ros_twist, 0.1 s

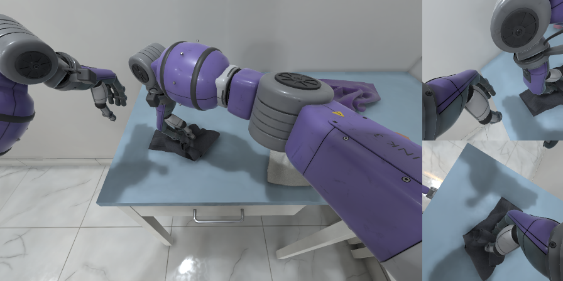R 513 66 854, -10 -70 -71, 10 70 -70, 5, tips 18 36 125, 20 57 126, 4 54 125, -12 49 122. L 526 244 953, 0 0 -100, -100 9 0, 40, tips 15 -19 124, 21 -74 126, 4 -75 125, -13 -75 121. Base. Head 0 52. Camera 174 0 1264, 62 0 -78, 0 -100 0

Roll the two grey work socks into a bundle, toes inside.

right_twist: {linear: {x: 0.000, y: 0.000, z: 0.000}, angular: {x: 0.00, y: 0.00, z: 0.00}}
right_gripper: {position: 0.004}
right_thumb: {thumb_x: -0.010, thumb_y: -0.190, thumb_z: 0.050}
right_index: {index_x: 0.001, index_y: 0.130, index_z: 0.030}
right_middle: {middle_x: -0.009, middle_y: 0.101, middle_z: 0.020}
right_ring: {ring_x: 0.008, ring_y: 0.081, ring_z: 0.000}
left_twist: {linear: {x: 0.000, y: 0.000, z: 0.000}, angular: {x: 0.00, y: 0.00, z: 0.00}}
left_gripper: {position: 0.040}
left_thumb: {thumb_x: 0.000, thumb_y: 0.000, thumb_z: 0.000}
left_index: {index_x: 0.000, index_y: 0.000, index_z: 0.000}
left_middle: {middle_x: 0.000, middle_y: 0.000, middle_z: 0.000}
left_ring: {ring_x: 0.000, ring_y: 0.000, ring_z: 0.000}
cmd_vel: {linear: {x: 0.000, y: 0.000}, angular: {z: 0.00}}
head: {pan: 0.00, tilt: 0.00}
